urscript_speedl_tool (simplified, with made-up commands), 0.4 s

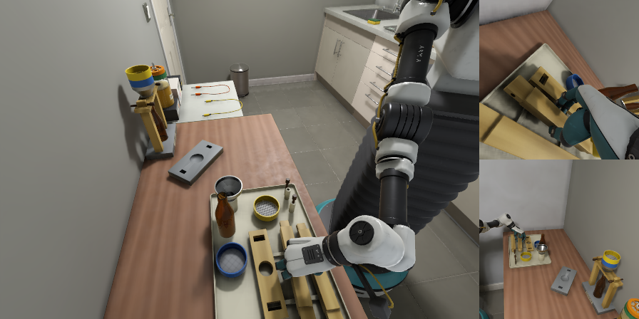R 122 577 201, -2 98 21, -100 0 -8, 26, tips 15 26 124, 25 67 125, 5 67 126, -10 40 62, -21 40 56. Base. Camera 619, -2 69 72, 100 3 0

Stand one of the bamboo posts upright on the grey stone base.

speedl(in_tool([-0.121, 0.037, -0.082, -0.08, -0.44, -0.26]), a=5)
rq_move(227)
set_thumb([0.000, 0.000, 0.000])
set_index([0.000, 0.000, 0.000])
set_middle([0.001, 0.000, -0.002])
set_ring([0.000, 0.002, -0.010])
set_little([-0.002, 0.002, -0.009])
set_base([0.000, 0.000, 0.000])
